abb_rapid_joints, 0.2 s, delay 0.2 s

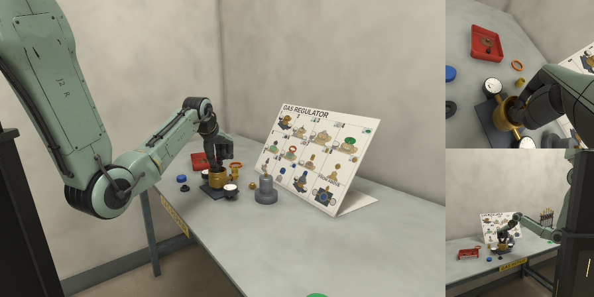R joints -60 4 108 2 -76 -3, 320 464 887, 0 0 -100, 46 89 0, 0, tips 20 44 148, 22 67 149, 8 53 83, -13 49 73. Torso joints 708. Base. Camera 365 -385 1235, -3 95 -31, 100 1 -6
MoveAbsJ [-59.9,4.5,108.2,1.8,-75.6,-2.9], vmax, fine, tool0;
g_MoveTo 0.0;
Set_thumb [19.6,44.2,148.1];
Set_index [21.9,67.0,149.2];
Set_middle [8.5,52.5,82.7];
Set_ring [-13.4,49.4,73.4];
Set_torso [708.2];
Set_base [0.0,0.0,0.0];

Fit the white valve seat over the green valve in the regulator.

MoveAbsJ [-59.9,4.4,107.7,1.8,-75.0,-2.9], vmax, fine, tool0;
g_MoveTo 7.0;
Set_thumb [19.5,37.1,148.5];
Set_index [20.7,73.9,150.4];
Set_middle [7.8,52.9,87.7];
Set_ring [-13.4,48.4,79.4];
Set_base [0.1,0.0,0.0];
